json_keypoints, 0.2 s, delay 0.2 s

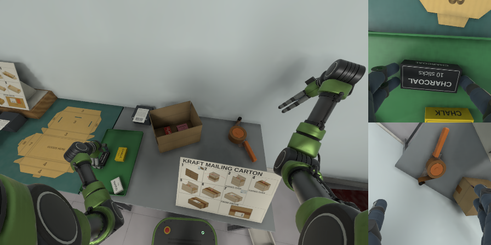R 646 -463 359, 12 36 -92, -65 73 20, 126, tips 0 -75 146, 12 74 147, -12 74 147. L 464 499 25, 0 1 -100, 100 -8 0, 89, tips 0 53 145, 12 -53 147, -12 -52 147. Base. Camera 108 4 908, 59 3 -81, 6 -100 0
{"right": {"points": [631.7, -506.8, 469.6, 693.3, -516.6, 343.7, 598.0, -410.0, 373.5], "thumb": [0.0, -75.1, 145.7], "index": [11.5, 73.8, 146.5], "middle": [-11.5, 74.4, 146.7]}, "left": {"points": [464.6, 498.6, 144.6, 518.8, 495.0, 24.5, 410.2, 503.8, 24.7], "thumb": [0.0, 53.3, 145.4], "index": [11.5, -53.2, 146.9], "middle": [-11.5, -52.3, 146.6]}, "base": [0.0, 0.0, 0.000]}

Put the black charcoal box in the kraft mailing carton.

{"right": {"points": [631.7, -506.7, 469.7, 693.3, -516.6, 343.9, 597.9, -410.0, 373.6], "thumb": [0.0, -75.6, 145.3], "index": [11.5, 74.1, 146.4], "middle": [-11.5, 74.2, 146.8]}, "left": {"points": [464.6, 498.7, 144.6, 508.4, 495.8, 24.5, 420.5, 503.0, 24.7], "thumb": [0.0, 48.6, 145.4], "index": [11.5, -46.8, 146.8], "middle": [-11.5, -47.6, 146.5]}, "base": [0.0, -0.1, 0.000]}
